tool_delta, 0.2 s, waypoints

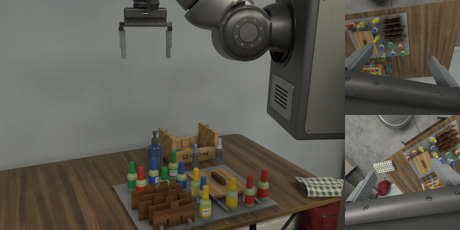R 350 69 1005, 0 100 0, -100 0 -7, 110. L -72 140 1027, 0 100 0, -100 0 -7, 110. Base. Camera 1441, 0 29 96, 100 0 0

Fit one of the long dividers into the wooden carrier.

R497502501500500500500 L498502502500500500500 B522501542
